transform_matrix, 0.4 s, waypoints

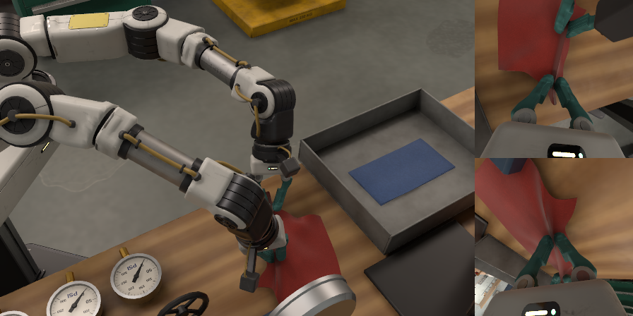R 653 -32 24, 29 21 -93, -89 -29 -34, 2. L 626 59 41, 15 -48 -86, -96 -29 0, 2. Camera 710 -484 757, -18 65 -73, 96 26 0
right matrix: 0.342 -0.894 0.291 0.653 -0.933 -0.288 0.214 -0.032 -0.108 -0.345 -0.933 0.024; gripper: 0.002
left matrix: 0.256 -0.956 0.146 0.626 -0.826 -0.295 -0.481 0.059 0.502 0.002 -0.865 0.041; gripper: 0.002

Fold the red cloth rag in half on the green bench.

right matrix: 0.352 -0.892 0.282 0.650 -0.928 -0.294 0.229 -0.017 -0.121 -0.342 -0.932 0.026; gripper: 0.001
left matrix: 0.258 -0.955 0.145 0.627 -0.829 -0.296 -0.475 0.072 0.497 0.002 -0.868 0.044; gripper: 0.000
